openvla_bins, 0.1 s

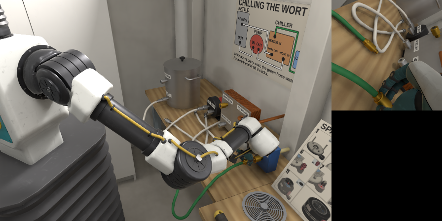R 321 197 936, 32 73 60, -33 -51 80, 14, tips 15 31 124, 23 60 125, 6 60 125, -10 43 56, -22 42 51. Base. Camera 726, -5 -86 -51

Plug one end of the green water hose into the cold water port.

129 128 129 128 128 128 1 128 128 128 128 128 128 128 128 128 128 128 128 128 128 128 128 128 128
